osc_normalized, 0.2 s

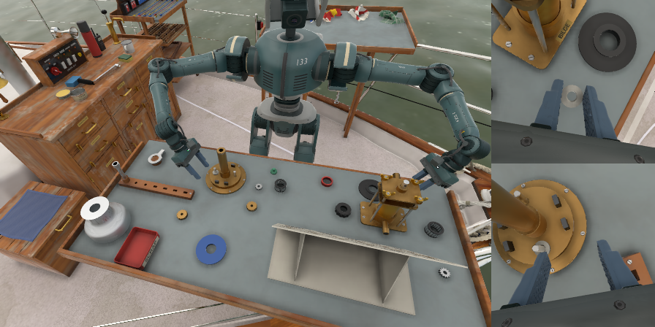R 488 -252 978, 7 49 -87, 99 -15 0, 56. L 387 517 969, 16 -46 -87, -95 -32 0, 25. Base. Camera 1048 118 1724, -63 -21 -75, -26 96 -5

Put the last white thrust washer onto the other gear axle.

[0.261, -0.066, -0.043, 0.003, 0.004, -0.162, -0.08, -0.140, -0.225, 0.087, 0.003, 0.003, -0.026, 0.69, 0.000, 0.000, 0.000]
